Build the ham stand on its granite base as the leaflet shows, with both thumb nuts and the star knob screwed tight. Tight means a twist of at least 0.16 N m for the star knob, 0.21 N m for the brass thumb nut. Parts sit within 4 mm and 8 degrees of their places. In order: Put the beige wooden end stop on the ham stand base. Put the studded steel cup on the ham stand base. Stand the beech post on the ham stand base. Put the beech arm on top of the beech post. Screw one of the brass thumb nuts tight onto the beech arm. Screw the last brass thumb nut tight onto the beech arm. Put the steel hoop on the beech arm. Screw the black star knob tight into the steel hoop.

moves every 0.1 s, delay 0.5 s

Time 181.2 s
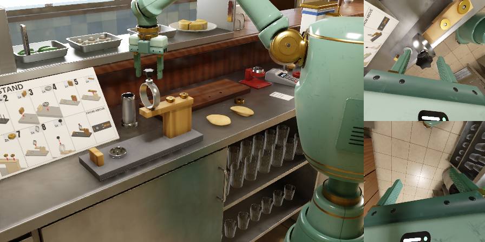C525 R737596586500600499407500538110e754516521 L474597534500600500597500474062e533518568

L500500499501446500500
L500500500500446500500
L500499500500446500500
L500499500500446500500
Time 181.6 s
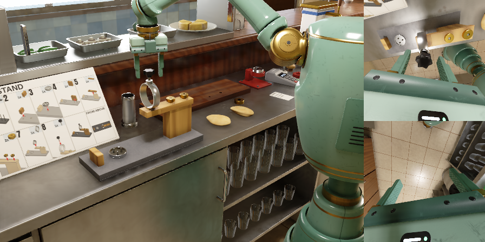C525 R737596586500600499407500538110e754516521 L473596534500600500593500538062e531524575

L500499500500446499500
L500500500501446499500
L500500499500446500500
L500500499500446500500
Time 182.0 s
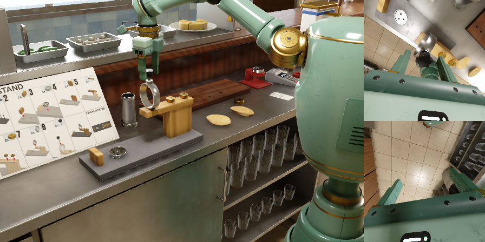C525 R737596586500600499407500538110e754516521 L473596534499600500535501594062e527535584

L500499500500445500500
L500499500500446499500
L500500500501446499500
L500500500501446500500
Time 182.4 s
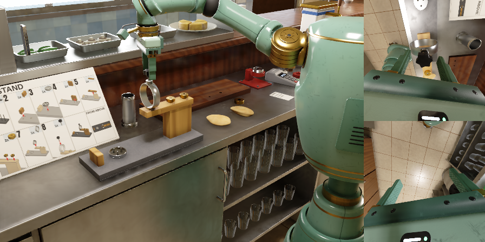C525 R737596586500600499407500538110e754516521 L473595535499600500454500589062e524546587

L500500500500447500500
L500500499500446500500
L499499499500446500500e496510497
L500500500501446499500e498501498
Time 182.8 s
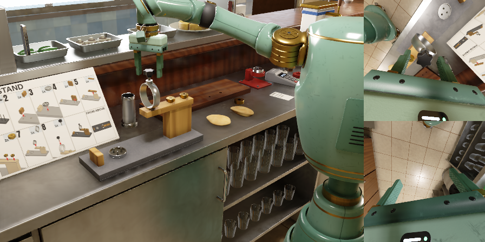C525 R737596586500600499407500538110e754516521 L473595535500600499403500526062e521556588

L500500500501446500500e500498500
L500499500500446500500e500500500
L500499500500447500500e500501500
L500500500500455500500e499501499
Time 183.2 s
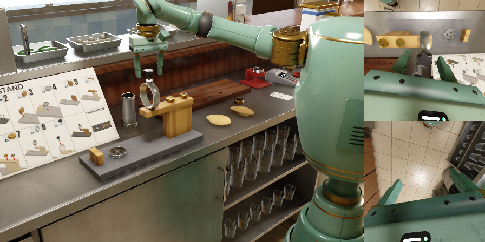C525 R737596586500600499407500538110e754516521 L473595535499600499416499446062e518565587

L500500500500466500460e500498501
L500500499500481500460
L500500500500494500460
L500500500500499500485
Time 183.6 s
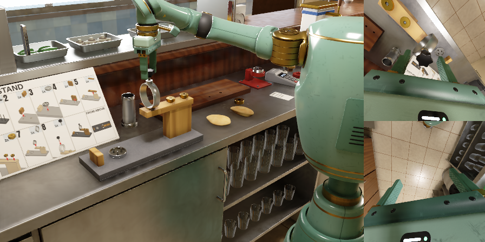C525 R737596586500600499407500538110e754515521 L473595535499600500483499402062e518566586

L500500500500504500500
L500500500500524500500
L500500500500545500500
L500500500500554500500
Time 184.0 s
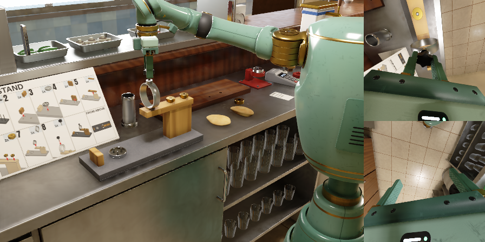C525 R737596586500600499407500538110e754516521 L473595535499600499525500403031e518566586

L500500500500556500500
L500500500500557500500
L500500500500556500500
L500500500500556500500
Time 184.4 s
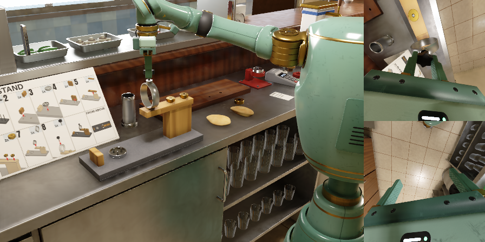C525 R737596586500600499407500538110e754516521 L473595535499600500500500400031e518564587

L501499500500556501500
L500499500500555501500
L500500500500556500500
L500499500500556500500
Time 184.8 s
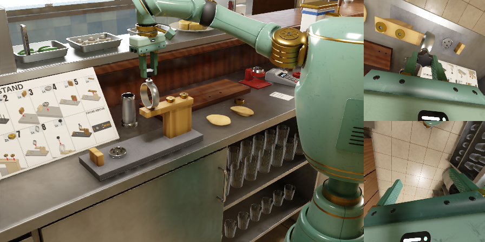C525 R737596586500600499407500538110e754516521 L473595535500600500424500435031e521555588

L500499500500556501500
L500499500501556501500e510470485
L500499500501556501500
L500499500500556501500
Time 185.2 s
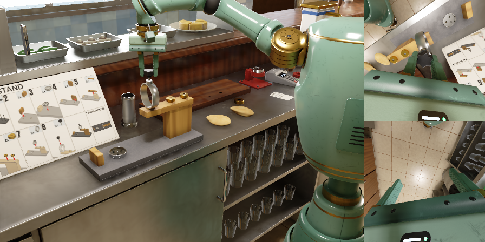C525 R737596586500600499407500538110e754516521 L473595535500600499401500514031e524544587

L500500500500556500500e505484488
L499500500501557500500e501495495
L499500500501556500500e499501500
L500500500500555500500e500499499
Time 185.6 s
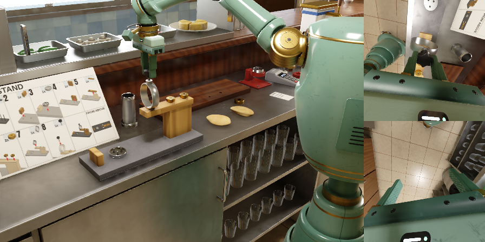C525 R737596586500600499407500538110e754516521 L473595534500600499446501584031e528532582

L500500500500555501500e501497498
L500501499501556500500e500499499
L500501500500556500500e502493492
L500501500500557500500
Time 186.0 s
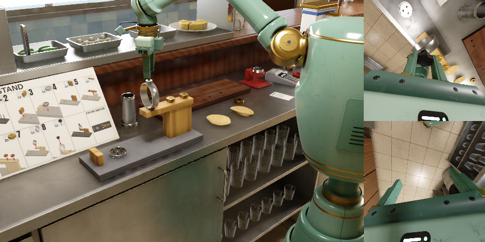C525 R737596586500600499407500538110e754515521 L473596534500600499529501596031e531525577

L500501500500555500500
L500501500500547500500
L500501500500535500500e503489484
L500501500500520500500
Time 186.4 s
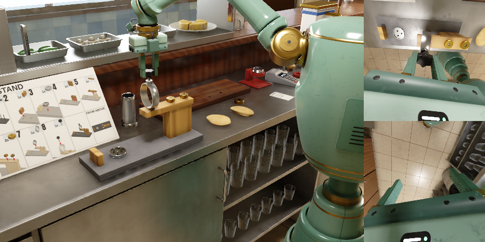C525 R737596586500600499407500538110e754515521 L473596534500600499591501541031e531524576

hold
hold
L500501500500499500531
hold
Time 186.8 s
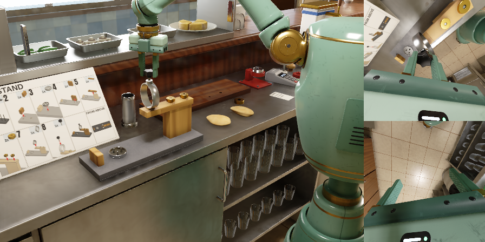C525 R737596586500600499407500538110e754516521 L473596534499600499595501467031e534516567

hold
hold
L500499499500496500500
L500499499500477500500
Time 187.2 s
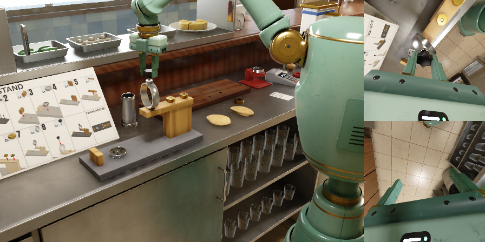C525 R737596586500600499407500538110e754515521 L473596534499600499590500456031e534515565

L500500500501456499500
L500500500501447500500
L500500500500446500500
L500500500500446500500
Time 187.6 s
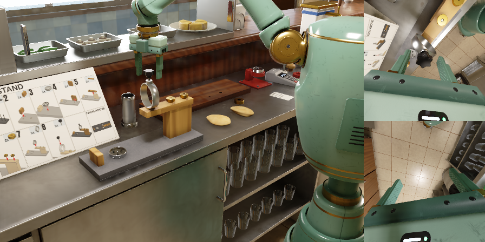C525 R737596586500600499407500538110e754515521 L473596534499600499591500458062e534515565

L500500500500446500500
L500500499500445500500e490528519
L500500499501446500500
L500500500501446500500
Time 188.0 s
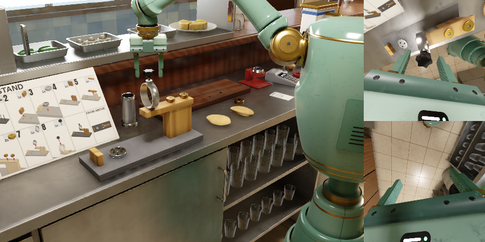C525 R737596586500600499407500538110e754515521 L473596534499600500598501521062e532521572

L500500500500447500500
L500499500500446499500
L500500500501446499500
L500500500500446500500
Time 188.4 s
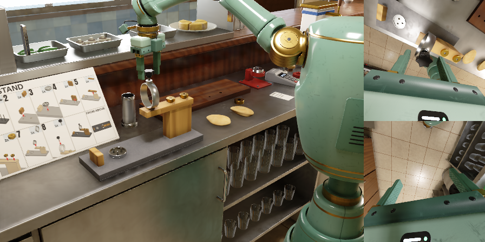C525 R737596586500600499407500538110e754515521 L473596534499600499550501587062e528532582

L500500500500446500500
L500500500500446500500
L500500499500446500500e492526500
L500500499500446500500
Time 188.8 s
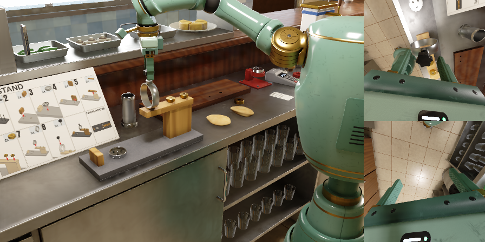C525 R737596586500600499407500538110e754515521 L473595535500600500470500595062e525543586

L500500499501446499500
L500500500501446499500
L500500500500446500500
L500499500500446500500e497511498
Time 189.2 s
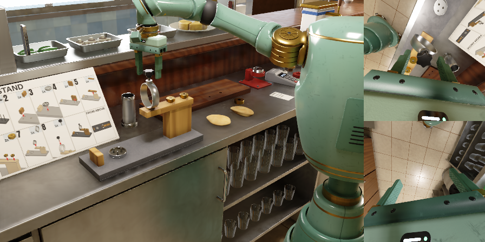C525 R737596586500600499407500538110e754515521 L473595535499600499409500542062e522553588

L500499500500446500500e499502499
L500500500500446500500e500501500
L500500500500447500500e499500499
L500499499501455500500e500498500
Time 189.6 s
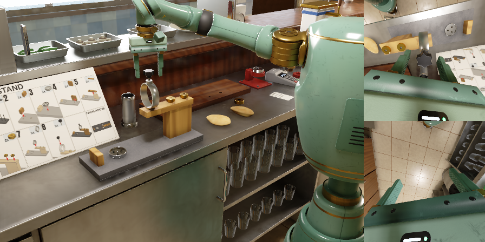C525 R737596586500600500407500538110e754516521 L473595535500600500408499461062e518563587

L500499500501466500460
L500500500500481500460e500500500
L500500500500494500462
L500500500
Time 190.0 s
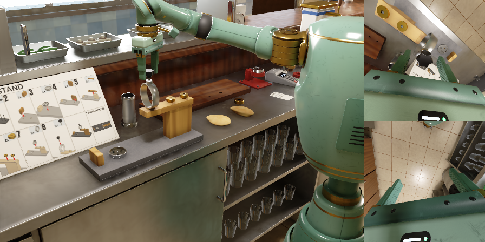C525 R737596586500600499407500538110e754515521 L473595535499600499466499406062e518566587

L500500500500504500500
L500500500500523500500
L500500500500543500500
L500500500500552500500
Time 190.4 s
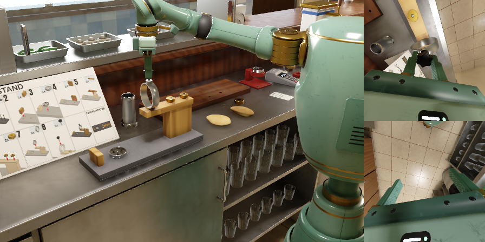C525 R737596586500600499407500538110e754515521 L473595535499600500508500400031e518566586

L500500500500554500500
L500500500500554500500
L500500500500553500500
L500500500500553501500
